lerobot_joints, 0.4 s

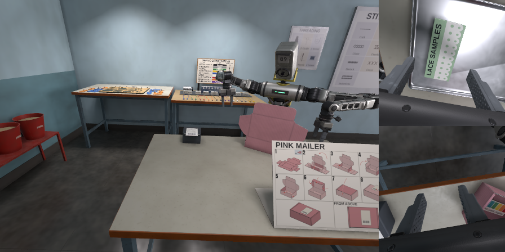R joints 122 60 -110 98 -67 91 -4, 434 -290 214, 0 14 -99, -65 76 10, 50. L joints 112 81 -117 133 -91 84 -17, 307 303 78, 1 0 -100, 93 37 0, 81. Torso joints 349. Base. Camera 1604 153 541, -77 -51 -39, -56 83 4
{"right_j1.pos": 122.4, "right_j2.pos": 60.4, "right_j3.pos": -110.4, "right_j4.pos": 98.3, "right_j5.pos": -67.1, "right_j6.pos": 91.1, "right_j7.pos": -3.9, "right_grip.pos": 45, "left_j1.pos": 112.0, "left_j2.pos": 81.3, "left_j3.pos": -117.0, "left_j4.pos": 133.1, "left_j5.pos": -91.3, "left_j6.pos": 83.7, "left_j7.pos": -17.0, "left_grip.pos": 74, "t1.pos": 348.6, "forward.pos": 0.0, "left.pos": 0.0, "turn_left.pos": 0.0}

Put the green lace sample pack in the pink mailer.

{"right_j1.pos": 122.4, "right_j2.pos": 60.4, "right_j3.pos": -110.4, "right_j4.pos": 98.2, "right_j5.pos": -67.2, "right_j6.pos": 91.1, "right_j7.pos": -3.9, "right_grip.pos": 45, "left_j1.pos": 111.3, "left_j2.pos": 81.2, "left_j3.pos": -117.2, "left_j4.pos": 133.0, "left_j5.pos": -91.9, "left_j6.pos": 83.4, "left_j7.pos": -16.6, "left_grip.pos": 67, "t1.pos": 348.6, "forward.pos": 0.1, "left.pos": 0.0, "turn_left.pos": 0.0}
